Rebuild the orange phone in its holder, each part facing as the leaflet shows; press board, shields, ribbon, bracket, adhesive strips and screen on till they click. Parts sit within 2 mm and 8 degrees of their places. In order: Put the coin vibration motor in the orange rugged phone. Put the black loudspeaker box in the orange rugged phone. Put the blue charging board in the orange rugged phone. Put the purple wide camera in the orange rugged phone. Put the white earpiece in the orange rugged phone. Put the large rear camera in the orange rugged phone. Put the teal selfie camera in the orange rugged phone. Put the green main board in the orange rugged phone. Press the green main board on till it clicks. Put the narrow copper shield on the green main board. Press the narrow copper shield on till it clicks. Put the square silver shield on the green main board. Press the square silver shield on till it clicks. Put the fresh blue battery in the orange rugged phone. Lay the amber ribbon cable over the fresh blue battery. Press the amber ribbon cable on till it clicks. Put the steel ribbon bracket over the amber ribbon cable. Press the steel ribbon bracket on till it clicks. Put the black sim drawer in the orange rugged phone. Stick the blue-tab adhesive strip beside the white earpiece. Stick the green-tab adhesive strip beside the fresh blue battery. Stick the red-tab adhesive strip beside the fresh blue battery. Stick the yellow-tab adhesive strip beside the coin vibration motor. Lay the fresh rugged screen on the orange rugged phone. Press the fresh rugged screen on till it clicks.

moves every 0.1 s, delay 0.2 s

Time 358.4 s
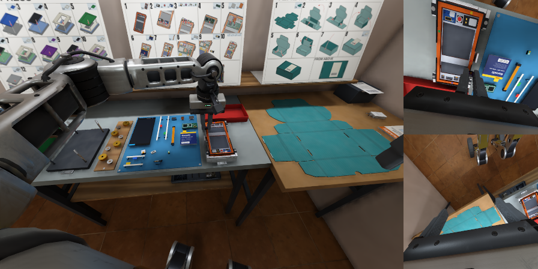C545 R579544275500600500403500525110e626515227 L505592350499600500400499492011e437534320 E515545

L507509510
L502507504
hold
hold
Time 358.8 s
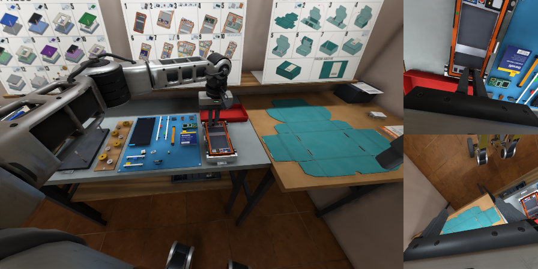C545 R579544275500600500403500525110e626515227 L510594357499600500400499491011e449535320 E515545

hold
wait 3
L500502501
L500504501499500500500
L500505500
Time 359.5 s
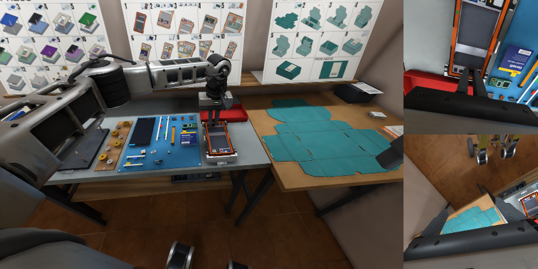C545 R579544275500600500403500525110e626515227 L510594357499600500400499491011e449535320 E515545

hold
L500502499
hold
L500500500
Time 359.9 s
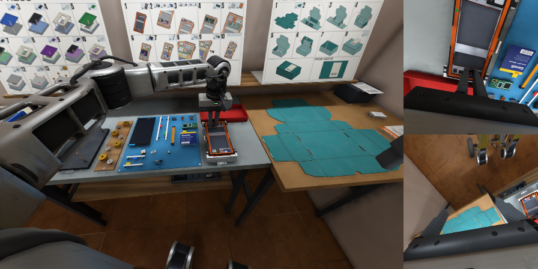C545 R579544275500600500403500525110e626515227 L510596357499600499400499491011e449536320 E515545

hold
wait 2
L500500500500500500503
hold
hold
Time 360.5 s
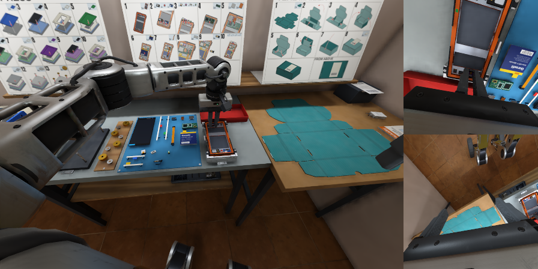C545 R579544275500600500403500525110e626515227 L510596357499600499400499491011e449536320 E515545

hold
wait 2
L500493500
L498487499500500500509
L485487492500498500500
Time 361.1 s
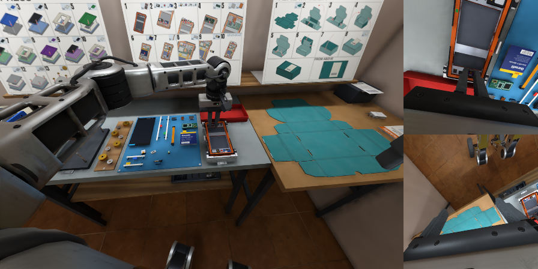C545 R579544275500600500403500525110e626515227 L510596357499600499400499491014e449536320 E515545

L470490483500495500500e461491499
L460494478500491500500
L456499476500489500500
L455500475500488500500
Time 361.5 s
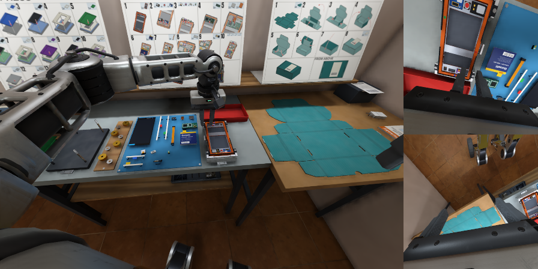C545 R579544275500600500403500525110e627515227 L502590352499600500401499485023e440532320 E515545

L454501475499487500500
L454501475499487500500
L455501475500487500500
L456501475500487500500
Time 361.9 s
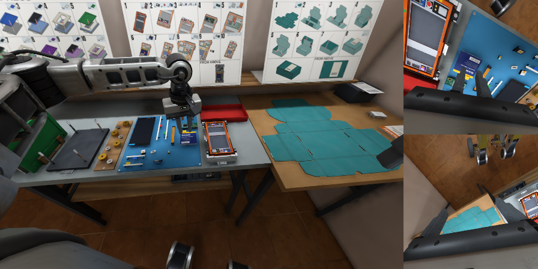C545 R579544275500600500403500525110e626515227 L482590341500600500406500467023e418532315 E515545

L457504476499488500500
L464510480499490500500
L472515485499493500500
L483516491
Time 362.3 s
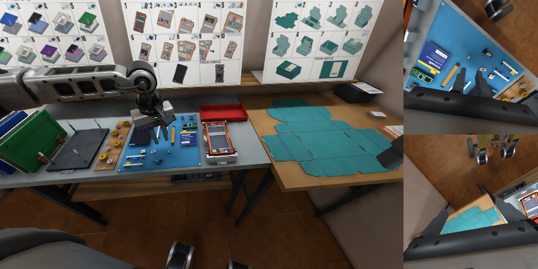C545 R579544275500600500403500525110e626515227 L463591330500600500413500450023e399532303 E515545

L493514496500499500500
L498509499
hold
hold
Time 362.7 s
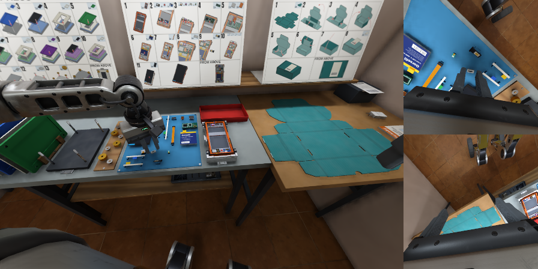C545 R579544275500600500403500525110e626515227 L457598327500600500416500446023e392534296 E515545

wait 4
L500504500
L500508500500499500500
L500508500
L500506500
